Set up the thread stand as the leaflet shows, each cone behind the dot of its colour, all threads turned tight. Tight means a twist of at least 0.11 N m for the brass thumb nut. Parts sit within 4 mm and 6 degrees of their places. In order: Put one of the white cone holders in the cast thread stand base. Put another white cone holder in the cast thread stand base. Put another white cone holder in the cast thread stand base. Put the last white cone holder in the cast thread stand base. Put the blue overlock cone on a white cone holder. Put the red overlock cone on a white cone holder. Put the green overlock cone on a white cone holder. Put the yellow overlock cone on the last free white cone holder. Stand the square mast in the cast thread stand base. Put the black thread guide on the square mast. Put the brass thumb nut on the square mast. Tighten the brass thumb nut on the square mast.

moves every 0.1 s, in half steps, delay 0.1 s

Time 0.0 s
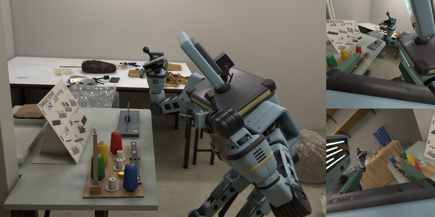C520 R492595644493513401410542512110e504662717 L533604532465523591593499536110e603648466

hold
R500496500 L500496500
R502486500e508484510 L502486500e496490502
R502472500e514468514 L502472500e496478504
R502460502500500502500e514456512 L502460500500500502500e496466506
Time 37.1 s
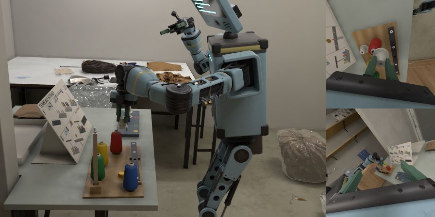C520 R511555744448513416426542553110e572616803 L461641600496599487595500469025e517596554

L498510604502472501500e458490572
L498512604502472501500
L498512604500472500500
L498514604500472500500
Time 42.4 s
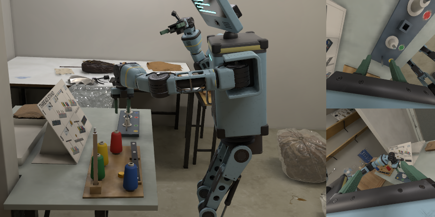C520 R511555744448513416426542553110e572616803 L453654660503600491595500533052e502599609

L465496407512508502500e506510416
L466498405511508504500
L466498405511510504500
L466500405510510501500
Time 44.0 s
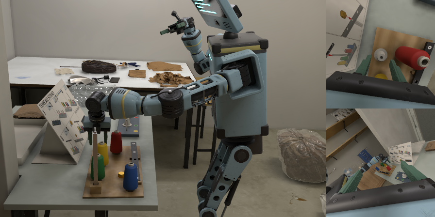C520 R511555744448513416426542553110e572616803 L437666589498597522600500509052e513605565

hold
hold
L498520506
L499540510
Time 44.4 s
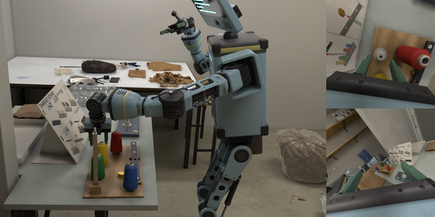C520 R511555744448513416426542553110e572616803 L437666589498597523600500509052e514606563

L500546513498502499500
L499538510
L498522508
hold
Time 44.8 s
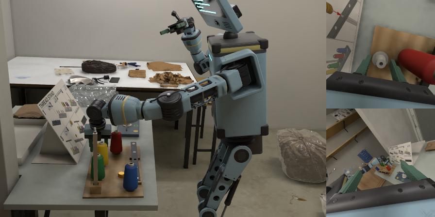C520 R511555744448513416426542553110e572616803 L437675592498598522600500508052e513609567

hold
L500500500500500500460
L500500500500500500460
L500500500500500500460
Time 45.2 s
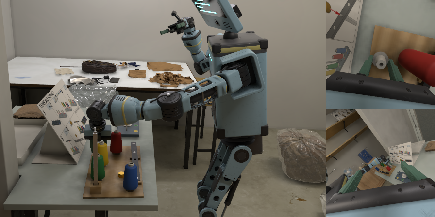C520 R511555744448513416426542553110e572616803 L437675591498598522600500508035e512609568

L500500500500498500471
L500496500
L500478500
L500456500
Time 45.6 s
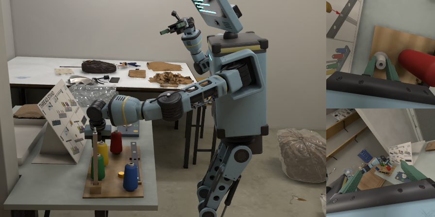C520 R511555744448513416426542553110e572616803 L437675592498598522600500509028e513609568

L501440503500492500500
L501430509500484500500
L505420525500476500500
L506414546500468500500
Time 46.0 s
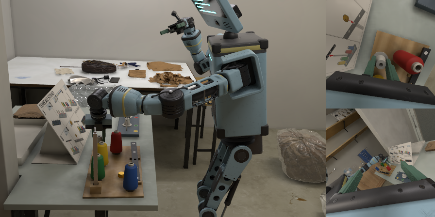C520 R511555744448513416426542553110e572616803 L437661593496598522599500517028e513605563

L512422567500464500500
L517434583501466498500
L525456592501466498500
L531474598502464501500
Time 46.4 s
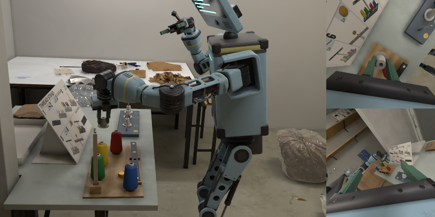C520 R511555744448513416426542553110e572616803 L440645609491598520591500542028e513599562

L537494598502464501500
L541508600501466498500
L544518596501466498500
L546524597500464500500
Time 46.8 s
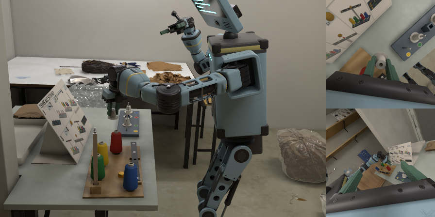C520 R511555744448513416426542553110e572616803 L448644630486597517577500564028e510601567

L547526595502464501500
L544522590502466501500
L537518573500472500500
L527514553500478500500
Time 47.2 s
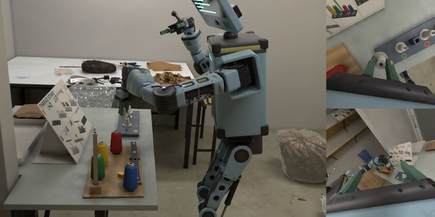C520 R511555744448513416426542553110e572616803 L457650650482597514558500582028e508605577

L514506528
L504502508
hold
hold
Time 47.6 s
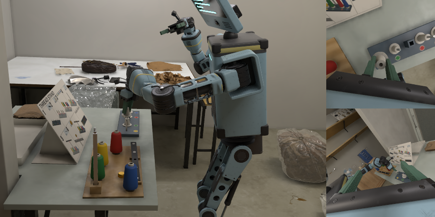C520 R511555744448513416426542553110e572616803 L460651656481597512552500586028e506607582

L501508498501498498500
L503514499499498496500
L503518499499500496500
L501518498
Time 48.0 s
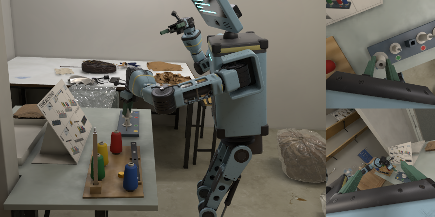C520 R511555744448513416426542553110e572616803 L460653655482598512551499586028e507608582

L501518498
L500518500
L500526500
L500534500
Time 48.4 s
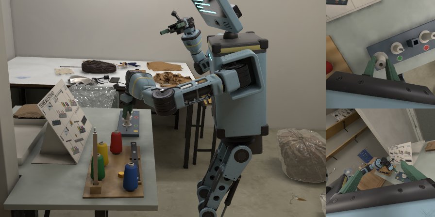C520 R511555744448513416426542553110e572616803 L460657655483598512551498586028e507609582

L500542500
L501546498
L501546498
L501542498
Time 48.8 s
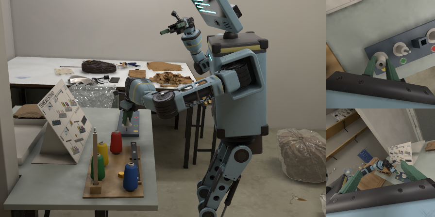C520 R511555744448513416426542553110e572616803 L460666655483598512551498586028e508613582

L501530498
L501520498
L501512498
L501504498
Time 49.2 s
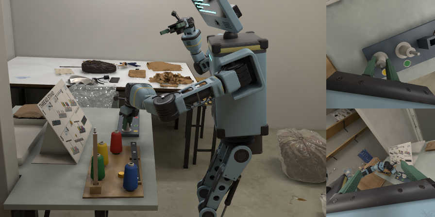C520 R511555744448513416426542553110e572616803 L460672655483598513551498586028e510616583

hold
hold
L501502498498500499516
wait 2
L501502498501500498500
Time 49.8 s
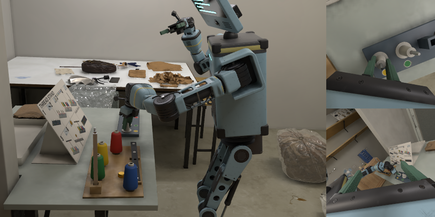C520 R511555744448513416426542553110e572616803 L460672655482598512551499586028e510616583

hold
hold
hold
hold
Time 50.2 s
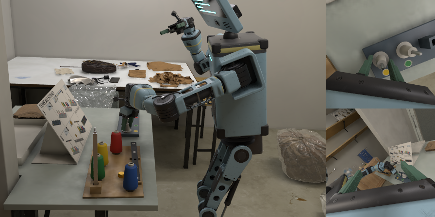C520 R511555744448513416426542553110e572616803 L460673655483598512551498586044e510617583

hold
hold
L503478499500500500532
L508458496
L509448492
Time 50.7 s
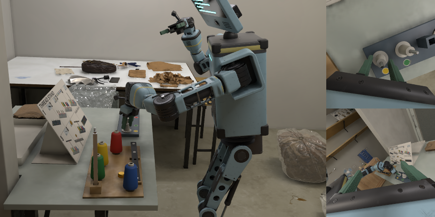C520 R511555744448513416426542553110e572616803 L461669655483598512551498586044e509616583

L509450492
L507456492
L508464490
L512478470
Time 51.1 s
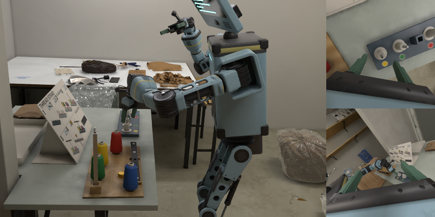C520 R511555744448513416426542553110e572616803 L463659653483598512551498586076e509611580

L515486446
L522492419
L526492401
L526494395
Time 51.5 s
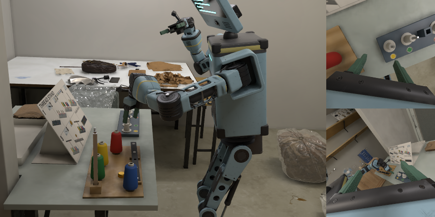C520 R511555744448513416426542553110e572616803 L467656640483598512551498586076e512610569

L526494395501498503500
L524494394504494508500
L521494395505490510500
L521494395506488513500
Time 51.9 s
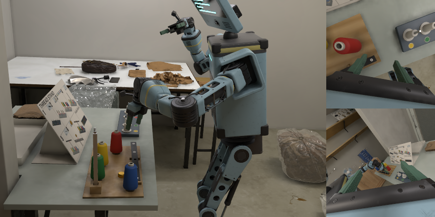C520 R511555744448513416426542553110e572616803 L472654616478597514549499587076e525607548

L521492395506488513500
L522492394506488513500
L519494395506488513500
L519494395506488515500
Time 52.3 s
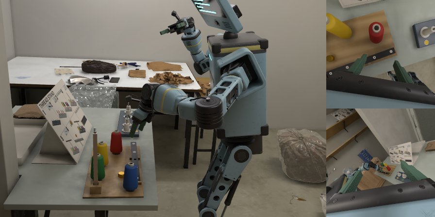C520 R511555744448513416426542553110e572616803 L477653593467593516541499591076e545601531

L520494393506488515500
L518492392506488515500
L518492392506488515500
L518494392504488514500
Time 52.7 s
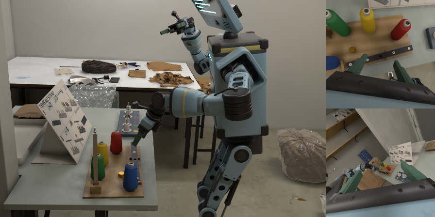C520 R511555744448513416426542553110e572616803 L482651570456588516532499595076e567589521

L518494392504488514500
L518494392504488514500e568452499
L518494392503488516500
L518494394503488516500
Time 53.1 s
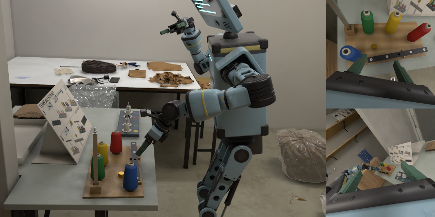C520 R511555744448513416426542553110e572616803 L486649546445582514524499597076e583576520

L517494396502488513500
L513494414503490511500
L510496438501492509500
L504498468
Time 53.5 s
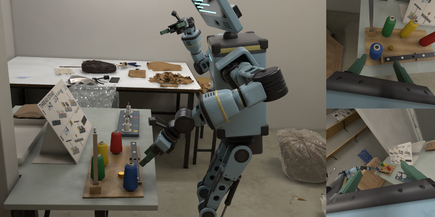C520 R511555744448513416426542553110e572616803 L489648526436576511516499599076e592570521

L501498492499500502500
L500500500
hold
L498504499
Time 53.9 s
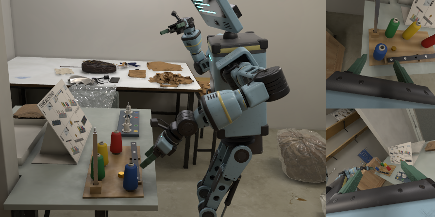C520 R511555744448513416426542553110e572616803 L490648523435575510515500599076e593570521

L487516502
L473532506
L464540507
L461540504
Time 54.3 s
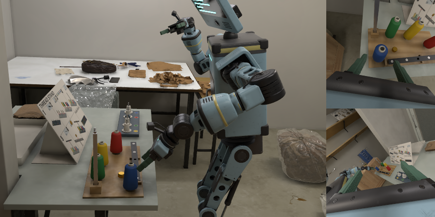C520 R511555744448513416426542553110e572616803 L486652524435575510515500599076e589572520

L461540504
L463540505
L467536504
L472530503
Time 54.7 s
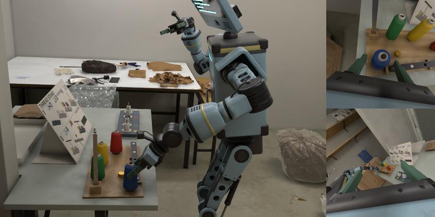C520 R511555744448513416426542553110e572616803 L477661525435575510515500599076e580580520

L484518503
L496506501
hold
hold
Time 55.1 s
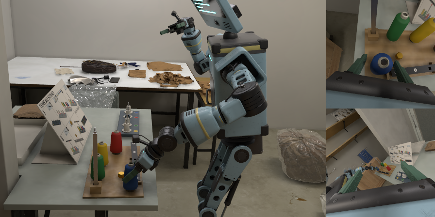C520 R511555744448513416426542553110e572616803 L475664525435575510515500599076e576584520

L500500500500500500460
L500500500500500500460
L500500500500500500460
L500500500500500500460
L500500500500500500460
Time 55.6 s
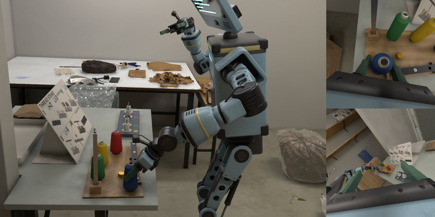C520 R511555744448513416426542553110e572616803 L475664525435575510515500599050e576584520

L500500500500500500490
L500496500500500500490
L500478500500500500490
L500460500
L501462504
